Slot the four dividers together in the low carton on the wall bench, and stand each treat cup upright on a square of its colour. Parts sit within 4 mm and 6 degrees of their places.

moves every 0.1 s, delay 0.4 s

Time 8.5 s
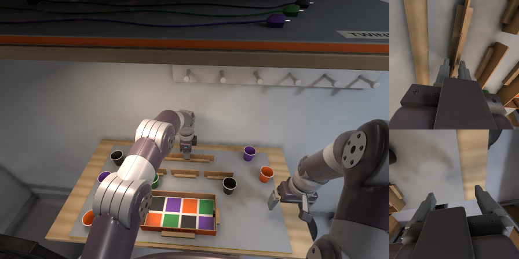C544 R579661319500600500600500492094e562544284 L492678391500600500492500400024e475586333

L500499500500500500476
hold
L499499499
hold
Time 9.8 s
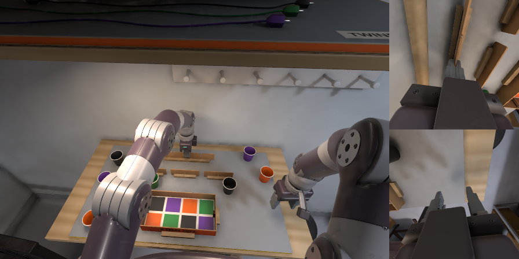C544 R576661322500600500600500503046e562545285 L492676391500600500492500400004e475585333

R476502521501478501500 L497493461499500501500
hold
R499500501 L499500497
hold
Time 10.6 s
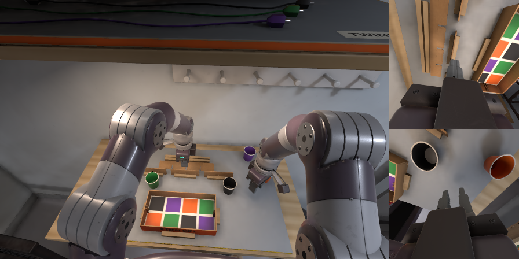C544 R559664339500600500582500558024e554550297 L490663368499600500493500400000e474561317

L470505519
L458508527500500500516
L454514529
L457518527501500500500
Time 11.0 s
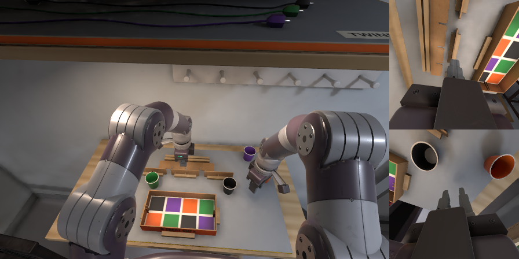C544 R559664339500600500582500558024e554550298 L488663369499600500492500400000e473561317

L470520518
L486517508501500500500
L496510502
hold
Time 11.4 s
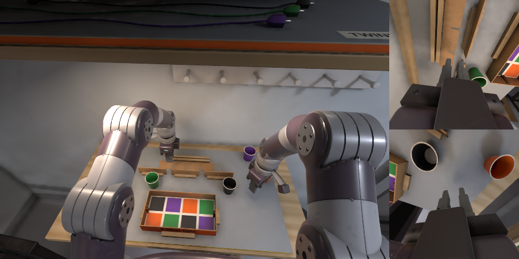C544 R559664339500600500582500557024e554550297 L472668380500600499493499400016e465567324

hold
hold
hold
hold
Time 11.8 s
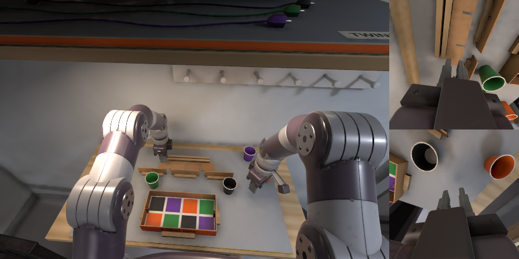C544 R559664339500600500582500557024e554550297 L466674384500600500492500400016e461574329

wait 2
L500505499
L500511499
L500518499
L500520499
L500517499
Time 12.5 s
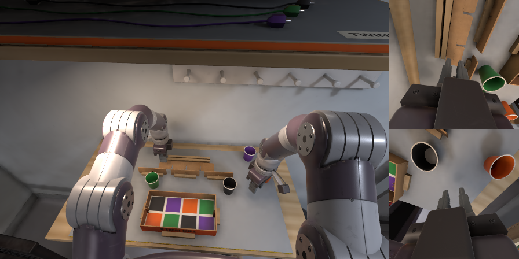C544 R559664339500600500582500557024e554550297 L466674384500600500492500400016e461574329

L500510499
L500504499
hold
hold
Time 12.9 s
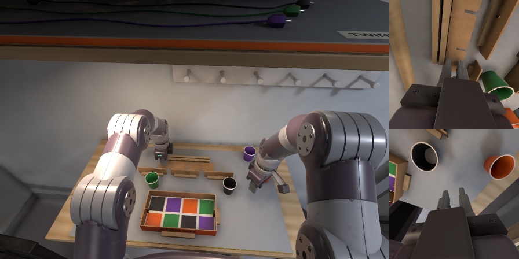C544 R559664339500600500582500557024e554550297 L466682384500600500492500400016e461579331

L500500499
L500501499
hold
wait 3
L497501499
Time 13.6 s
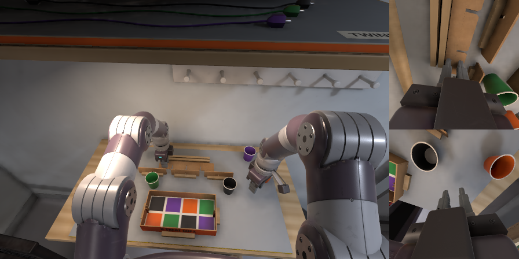C544 R559664339500600500582500557024e554550297 L466684384500600500492500400016e461581332

L493501499
L489501500
L487501500
L487501499
L488501499
L491501499
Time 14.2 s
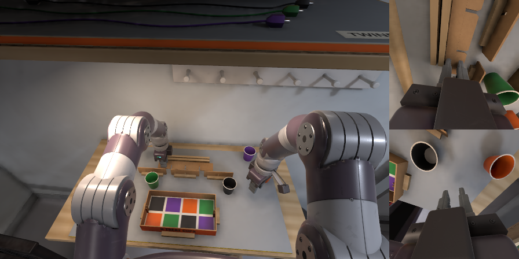C544 R559664339500600500582500557024e554550297 L464684384500600500492500400016e460581332

L495501499
hold
hold
L499501499
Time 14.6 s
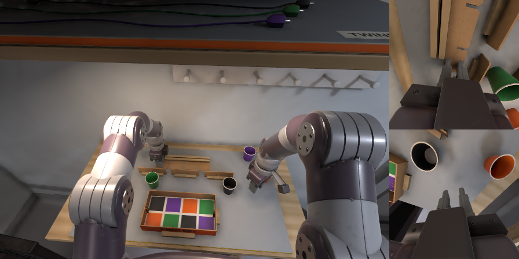C544 R559664339500600500582500557024e554550297 L459684385500600500492500400016e458581333

L499495499
L498486499
L499479499500499500534
L499477499
L500481499
L500490499
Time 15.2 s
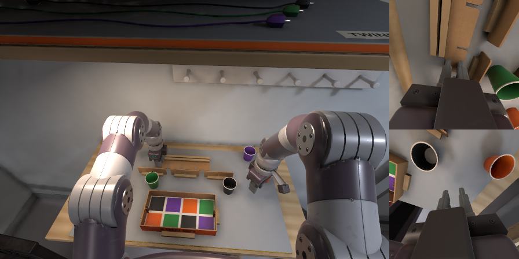C544 R559664339500600500582500557024e554550297 L459684384500600500492500400016e457580332

hold
hold
L500505500
L500511500
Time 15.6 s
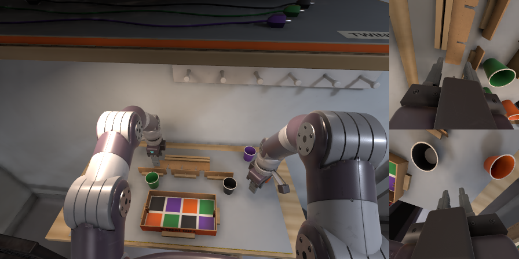C544 R559664339500600500582500557024e554550297 L458675385500600500493500400050e457575330

L500517499
L500520499
L500518499
L500512499
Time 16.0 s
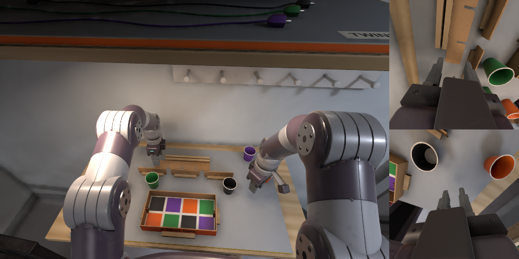C544 R559664339500600500582500557024e554550297 L458676385500600500493500400050e457575330

L500505499
hold
hold
hold
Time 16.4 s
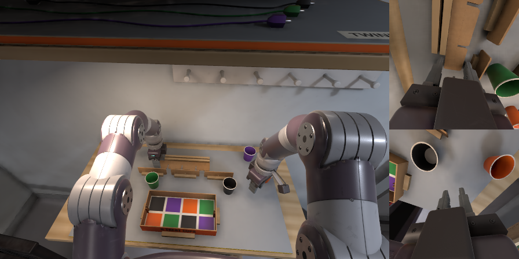C544 R559664339500600500582500557024e554550297 L458684385500600500493500400050e457580332

L500501499
hold
L500499499
hold
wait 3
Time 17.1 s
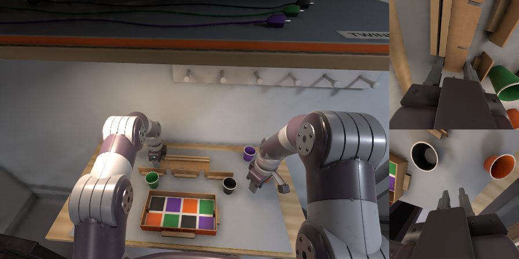C544 R559664339500600500582500557024e554550298 L458685385500600500493500400050e457581333

hold
L500499499500500500496
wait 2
L500499499500501500496
hold
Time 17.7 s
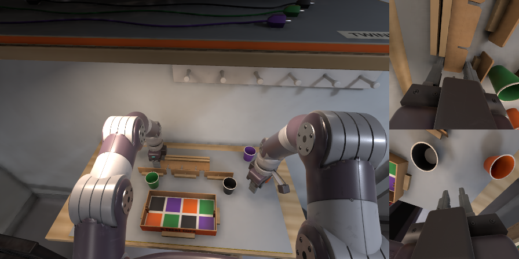C544 R559664339500600500582500557024e554550297 L458685385500600500493500400050e457581333

L500499499500500500500
hold
L500499500500500500496
hold
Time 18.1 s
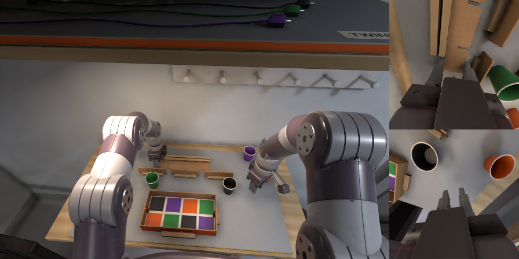C544 R559664339500600500582500557024e554550297 L458685385500600500493500400045e457581333

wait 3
L500493499
L500486499
L500475499
L500468499
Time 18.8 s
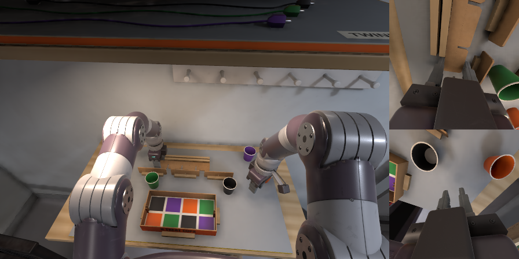C544 R559664339500600500582500557024e554550297 L458685385500600500493500400044e457581333

L500469499
L500476499
L500487500
hold
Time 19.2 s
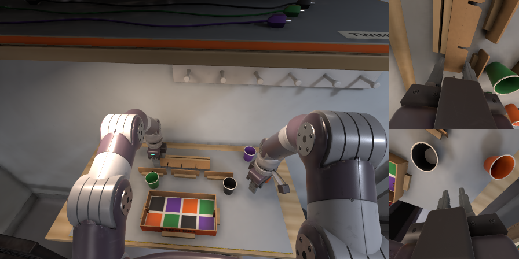C544 R559664339500600500582500557024e554550297 L458679385500600500493500400044e457578331

L500499499
hold
L500499498
L501499496502498503500
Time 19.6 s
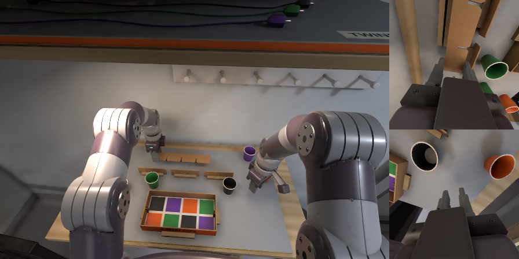C544 R559664339500600500582500557024e554550297 L458669385500600500493500400044e457572328

L503498495504497506500
L504497493506497507500
L505497492506497507500
L506497492507496507500
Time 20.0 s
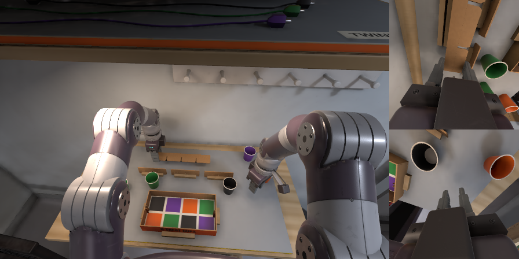C544 R559664339500600500582500557024e554550297 L458669385500600500493500400044e457572328

L506497492508496506500
L507497491509497505500
L508497490510497503500
L509497490511497501500
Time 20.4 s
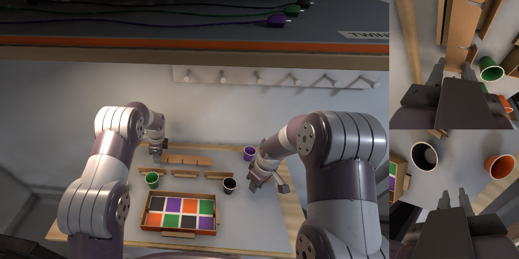C544 R559664339500600500582500557024e554550297 L460669382490599507497507400044e461568325

L510496490511497498500
L511496489510498496500
L512497488509497493500
L513497487508497490500
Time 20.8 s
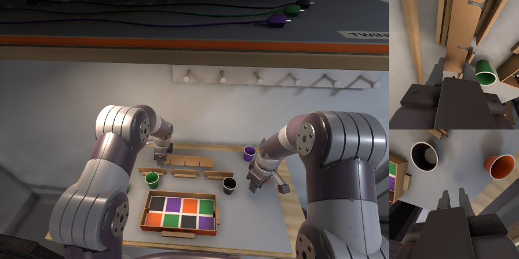C544 R559664339500600500582500557024e554550297 L463668379483597520501520402044e465563319

L514497487507496488500
L514497487506496486500
L515497486504495483500
L515496486502494481500
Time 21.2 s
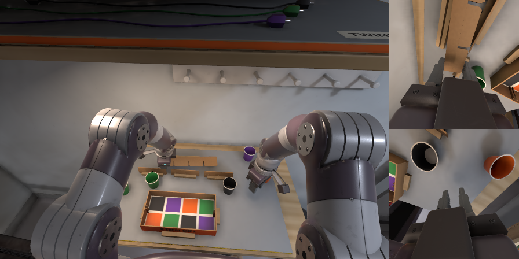C544 R559664339500600500582500557024e554550297 L468667375487593534507535407044e466560311

Re500500499 L515496486500494481500e496481516
L516498485498494480500
L517497483495494478500
L516497482492494478500
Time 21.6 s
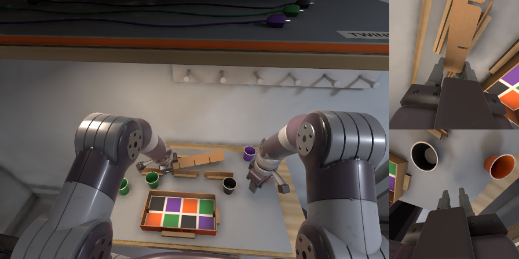C544 R559664339500600500582500557024e554550298 L474666370504591542520540411044e464557306

L516497483490494479500
R496498500500503502500 L515497483488495480500
R491496500499508505500 L515497483486496480500
R484493501499514510500 L514497483484497482500
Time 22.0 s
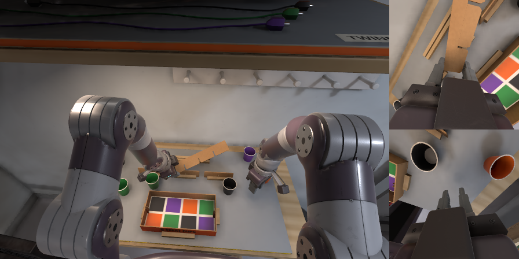C544 R559665339500600500582500557024e554551297 L481665364526588541539529413044e462551311

R478490502500520514500 L514496483482498484500
R474488503500524516500 L513496483481499486500
R471487504501526518500 L512496484481500488500
R470486505503526519500 L511497484482502491500
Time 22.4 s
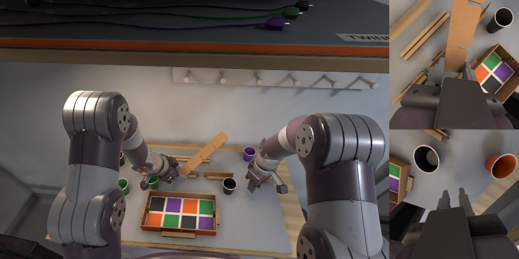C544 R557664339497600500585503553024e554551297 L488664356549583529550500414044e458551315

R471485506505527518504 L510497485482503493500
R472485506506527518500 L510497485482504495500
R472484507508527518500 L509496485483505498500
R472484508510526517500 L507497486485506500500
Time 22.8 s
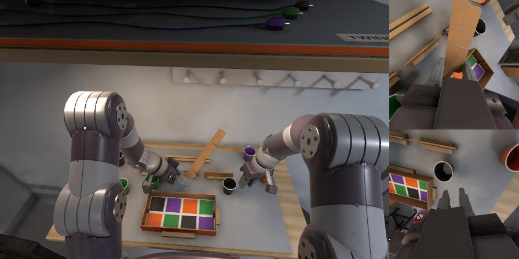C544 R547660341476597505595522523024e555549295 L494662349565576508549467419044e456554318

R473484508511526516500e491502474 L507497487486506501500
R476484508511525514500e490502476 L506498488487506502500
R480485507511523512500e491502478 L504498490489506503500
R486489505509517509500e493502485 L502499494494504502500
